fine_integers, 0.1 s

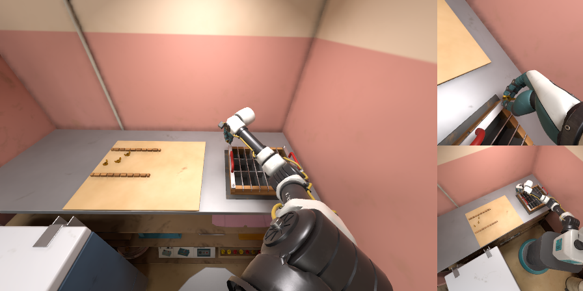R 500 -603 103, 0 -1 -100, 92 -40 0, 9, tips 15 33 125, 24 56 126, 6 57 125, -10 43 56, -22 41 51. Base. Head -45 38. Camera 67 -67 630, 53 -56 -64, -71 -70 2
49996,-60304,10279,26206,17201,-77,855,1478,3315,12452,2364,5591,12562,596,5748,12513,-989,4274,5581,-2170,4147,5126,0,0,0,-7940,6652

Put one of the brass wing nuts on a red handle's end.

49365,-60665,9786,26255,17236,350,0,1479,4214,12153,2263,5067,12349,587,5358,12336,-1001,4303,5560,-2105,4062,5198,22,2,-2,-7935,6654
